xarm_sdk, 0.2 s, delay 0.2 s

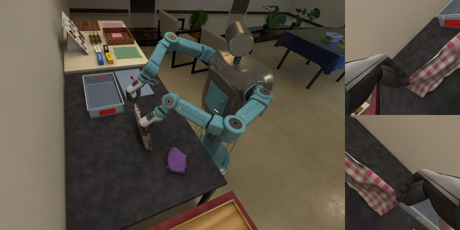R 657 -114 165, 0 -1 -100, 100 -1 0, 0, tips 15 38 124, 21 49 125, 4 47 124. L 657 138 166, 0 0 -100, -100 0 0, 0, tips 15 -39 126, 21 -51 126, 6 -49 126. Base. Camera 837 677 850, -36 -62 -69, -91 39 12
right.set_servo_cartesian([657.4, -114.3, 165.2, -179.9, 0.5, 89.7])
right.set_gripper_position(0)
right.move_thumb(15.0, 38.4, 124.1)
right.move_index(20.9, 49.4, 125.3)
right.move_middle(4.3, 47.1, 124.2)
left.set_servo_cartesian([656.6, 137.7, 165.7, 179.8, 0.3, -90.3])
left.set_gripper_position(0)
left.move_thumb(15.3, -38.9, 125.6)
left.move_index(21.0, -51.0, 125.9)
left.move_middle(6.2, -49.2, 126.0)
base.move(0.0, 0.0, 0.0)

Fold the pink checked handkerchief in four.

right.set_servo_cartesian([638.1, -114.7, 154.3, -186.8, 0.5, 89.6])
right.set_gripper_position(1)
right.move_thumb(18.3, 63.2, 113.3)
right.move_index(18.7, 30.5, 116.0)
right.move_middle(4.9, 40.5, 120.5)
left.set_servo_cartesian([637.1, 136.0, 155.2, 186.6, -0.1, -90.2])
left.move_thumb(17.9, -69.6, 112.0)
left.move_index(18.8, -31.8, 117.1)
left.move_middle(5.1, -38.6, 120.2)
base.move(0.0, 0.2, 0.0)
